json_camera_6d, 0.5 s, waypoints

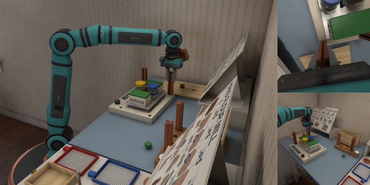R 180 -76 1257, 2 90 43, -87 -20 46, 26. Base. Camera 616, -2 -90 -44
{"arm": {"position": [0.180, -0.076, 1.257], "rotation": [-0.499, 0.383, -0.777, -0.866, -0.197, 0.460], "gripper": 0.026}, "base": [0.000, 0.000, 0.000]}

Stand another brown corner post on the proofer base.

{"arm": {"position": [0.180, -0.073, 1.258], "rotation": [-0.492, 0.391, -0.777, -0.870, -0.194, 0.453], "gripper": 0.038}, "base": [0.000, 0.000, 0.000]}
